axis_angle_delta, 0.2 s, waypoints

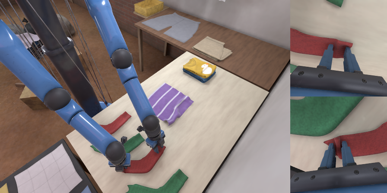R 611 -129 765, 0 0 -100, 69 73 0, 20. L 679 66 767, 26 2 -96, -8 100 0, 30. Base. Camera 833 -165 1566, -46 42 -78, 70 72 -2

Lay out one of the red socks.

right position: 0.3 0.3 -0.2; rotation: -1.00 -0.03 -0.04 0.3; gripper: 1.4
left position: 0.0 -0.6 0.0; rotation: -0.30 0.77 -0.57 0.9; gripper: 1.4
base: 0.0 0.0 0.0
